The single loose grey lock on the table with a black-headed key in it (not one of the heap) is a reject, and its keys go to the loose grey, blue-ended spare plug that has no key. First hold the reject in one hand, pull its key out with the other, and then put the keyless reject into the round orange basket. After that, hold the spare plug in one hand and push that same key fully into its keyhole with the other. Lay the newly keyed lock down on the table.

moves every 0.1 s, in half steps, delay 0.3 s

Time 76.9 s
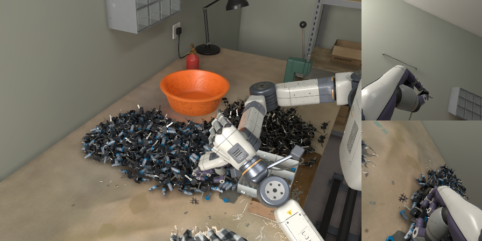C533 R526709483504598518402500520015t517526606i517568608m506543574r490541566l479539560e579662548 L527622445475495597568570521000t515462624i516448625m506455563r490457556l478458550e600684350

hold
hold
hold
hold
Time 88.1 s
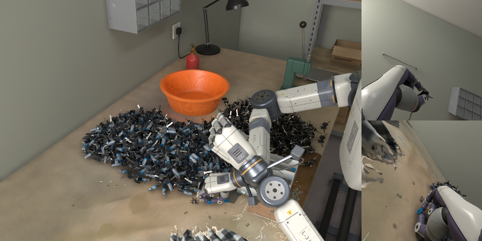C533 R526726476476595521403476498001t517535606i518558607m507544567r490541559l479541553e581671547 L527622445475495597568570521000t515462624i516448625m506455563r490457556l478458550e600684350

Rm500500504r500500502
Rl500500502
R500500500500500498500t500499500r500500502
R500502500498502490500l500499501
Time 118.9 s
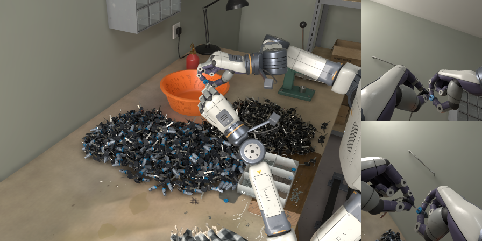C533 R517622497430570515428431489001t518534607i519557608m507545563r490543556l478542551e588625572 L522621484468490594558577528000t516462624i517448625m506455563r490457556l478458550e578702393

hold
L501500504
hold
hold
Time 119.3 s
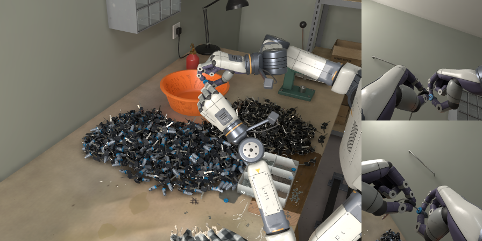C533 R517622497430570515428431489001t518534607i519557608m507545563r490543556l478542551e588625572 L521620485468490594558577528000t516462624i517448625m506455563r490457556l478458550e577702394

L499500506
L498498511
Rt502508495 L499498515
Rt502510494i501492495 L499498515
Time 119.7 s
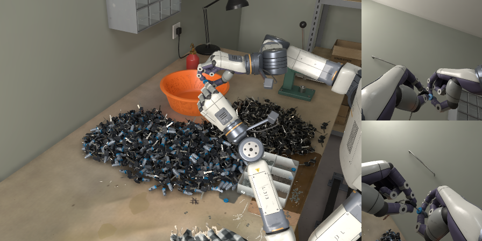C533 R517622497430570515428431489001t517534607i519557608m507545563r490543556l478542551e588625572 L521621486468490594558577528000t516462624i517448625m506455563r490457556l478458550e577702395

Rt503511494i502491495 L499500515t507474488
Rt503513493i502490494 L497500515
Rt503514492i502488493 L497500515
Rt503515492i502487492 L498498513
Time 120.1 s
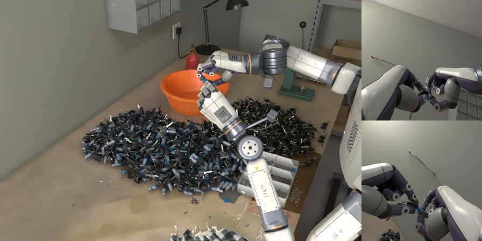C533 R517622497430570515428431489001t517535606i519557608m507545563r490543556l478542551e588625572 L521620488468490594558577528000t515462624i517447625m506455563r490457556l478458550e576702397

L500500510
Rt503515492i501486491 L500500510
Ri503486492
hold
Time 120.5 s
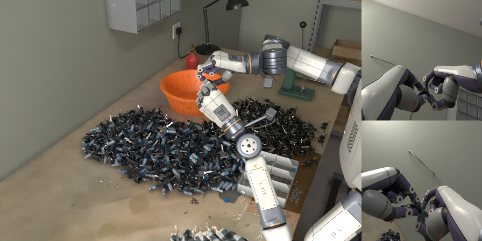C533 R517622498430570515428431489000t517536606i521557608m507545563r490543556l478542551e588625572 L520620490468490594558577528000t516462624i517447625m506455563r490457556l478458550e576702399

hold
L500500508
L500500510
L499498515
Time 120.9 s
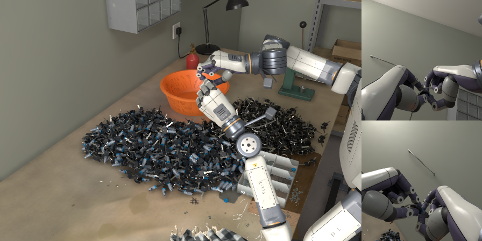C533 R517622498430570515428431489000t517536606i518557608m507545563r490543556l478542551e588625572 L520620490467490594558577528000t516462624i517447625m506455563r490457556l478458550e576702400

L499498515
hold
hold
hold
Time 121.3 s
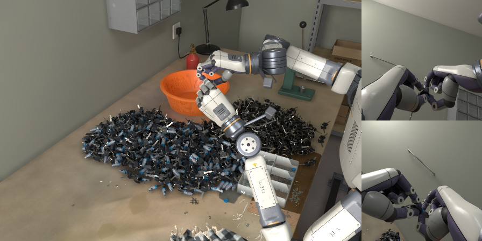C533 R517622498430570515428431489000t516536606i518557608m507545563r490543556l478542551e588625572 L520620491467490594558577528000t516462624i517447625m506455563r490457556l478458550e576702400

L500500512
hold
L499500515
L499500515
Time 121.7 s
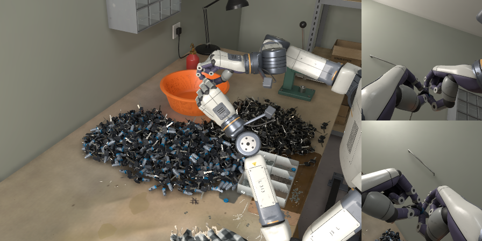C533 R517622498430570515428431489000t515536606i518557608m507545563r490543556l478542551e588625573 L520620491467490594558577528000t516462624i517447625m506455563r490457556l478458550e575702401

L499500515
Rt507515492i503486491
hold
hold
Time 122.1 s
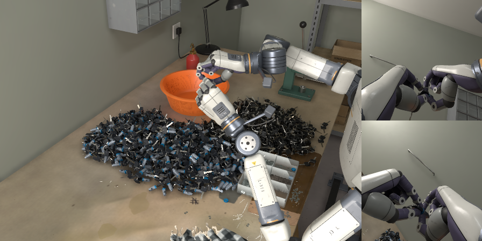C533 R517622499430570515428431490000t515536606i518557608m507545563r490543556l478542551e588625573 L520620492467490594558577528000t516461623i517447625m506455563r490457556l478458550e575702402

R504500487
hold
hold
hold
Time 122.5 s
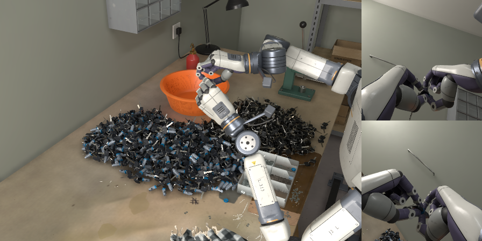C533 R516622499430570515428431490000t515536606i519557608m507545563r490543556l478542551e588625573 L520620492467490594558577528000t516461623i517447625m506455563r490457556l478458550e575702402

hold
hold
hold
hold
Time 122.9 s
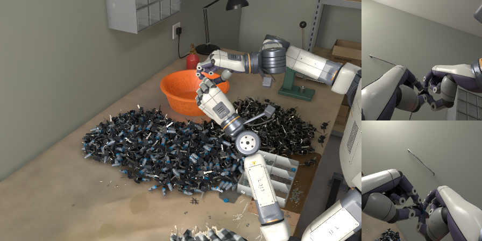C533 R516622499430570515428431490000t515536606i519557608m507545563r490543556l478542551e588625573 L520620492467490594558577528000t516461623i517447625m506455563r490457556l478458550e575702402

hold
hold
hold
hold
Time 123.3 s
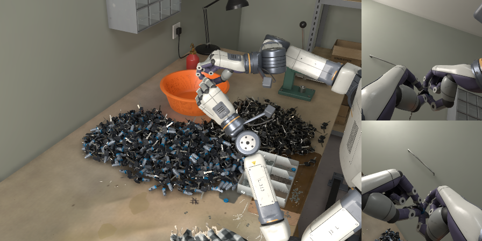C533 R516622499430570515428431490000t515536606i519557608m507545563r490543556l478542551e588625573 L520620492467490594558577528000t516461623i517447625m506455563r490457556l478458550e575702402

hold
Rt508515492
hold
hold
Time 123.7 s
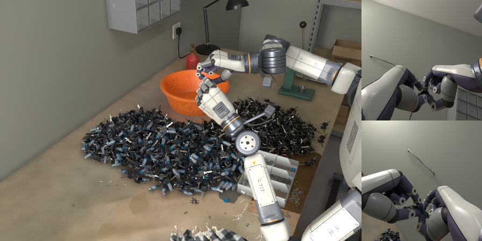C533 R516622499430570515428431490000t515536606i519557608m507545563r490543556l478542551e588625573 L520620492467490594558577528000t516461623i517447625m506455563r490457556l478458550e575702402

hold
hold
hold
Lt507476489i505527486
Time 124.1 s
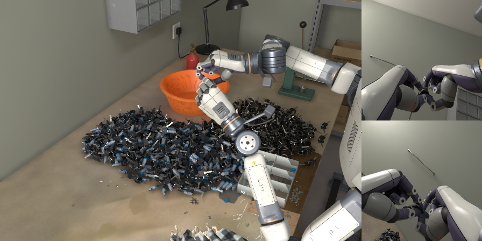C533 R516622499430570515428431490000t517536606i519557608m507545563r490543556l478542551e588625573 L520620492467490594558577528000t516461623i517447626m506455563r490457556l478458550e575702402

hold
hold
hold
hold
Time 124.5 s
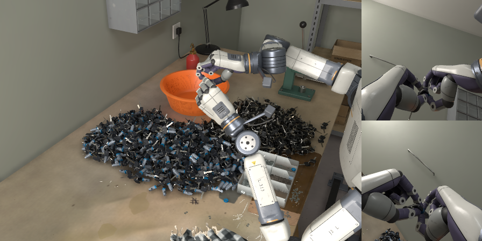C533 R516622499430570515428431490000t517536606i519557608m507545563r490543556l478542551e588625573 L520620492467490594558577528000t516461623i517447626m506455563r490457556l478458550e575702402

hold
hold
hold
hold
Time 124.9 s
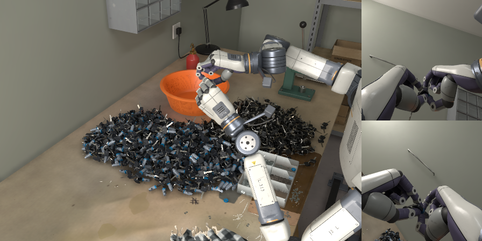C533 R516622499431570515428431490000t517536606i519557608m507545563r490543556l478542551e588625573 L520620492467490594558577528000t516461623i516447625m506455563r490457556l478458550e575702402

hold
hold
hold
hold
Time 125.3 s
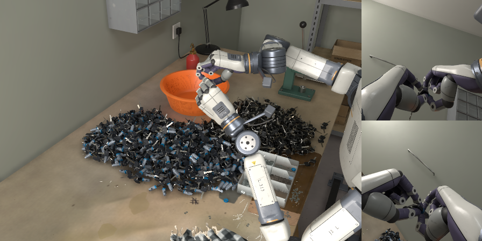C533 R516622499431570515428431490000t517536606i519557608m507545563r490543556l478542551e588625573 L520620492467490594558577528000t516461623i516447625m506455563r490457556l478458550e575702402

hold
hold
Rt507515493i503486490
hold
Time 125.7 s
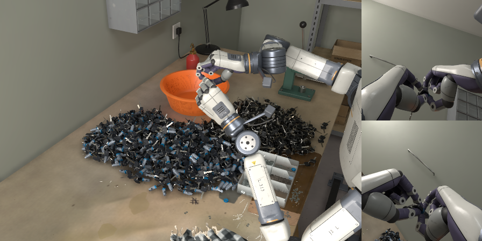C533 R516622499430570515428431490000t517536606i519557608m507545563r490543556l478542551e588625573 L520620492467490594558577528000t516461623i516447625m506455563r490457556l478458550e575702402

hold
hold
hold
L501502506e498498502
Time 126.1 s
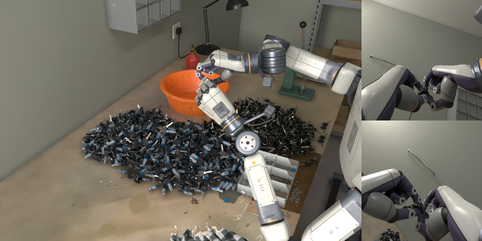C533 R516622499430570515428431490000t517536606i519557608m507545563r490543556l478542551e588625573 L520620492467490594558577528000t515461623i516447625m506455563r490457556l478458550e575702402

L502502502e502498498
L502502498e501500496
L501502496e503500495
L502502498e501502496
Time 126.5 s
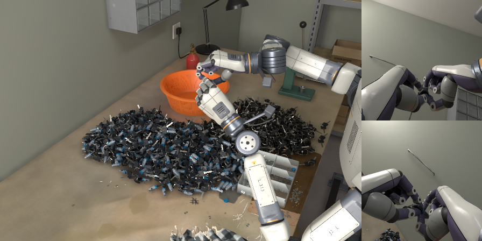C533 R516622499430570515428431490000t517536607i519557608m507545563r490543556l478542551e588625573 L520620492467490594558577528000t515461623i516447625m506455563r490457556l478458550e575702401

L502502498e501500496
L502502498e502502498
Le502500498
L502500500
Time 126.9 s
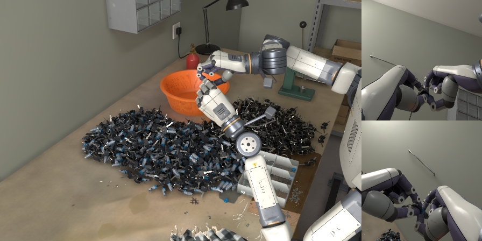C533 R517622498430570515428431489000t519535607i519557607m507545563r490543556l478542551e588625572 L520620490468490594558577528000t515461623i516447625m506455563r490457556l478458550e576702400

hold
hold
hold
hold
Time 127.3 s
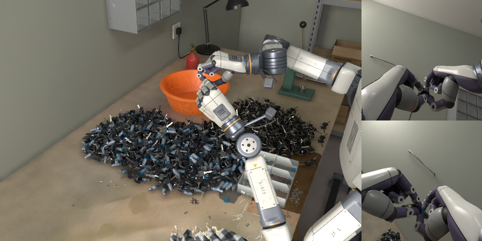C533 R517622497430570515428431489000t520535607i519556607m507545563r490543556l478542551e588625572 L520620490468490594558577528000t515461623i516447626m506455563r490457556l478458550e576702399

Lt506479491i505525487
L501502504t503490497i502512496
Lt500501500i500499500
Lt500503500i499498500
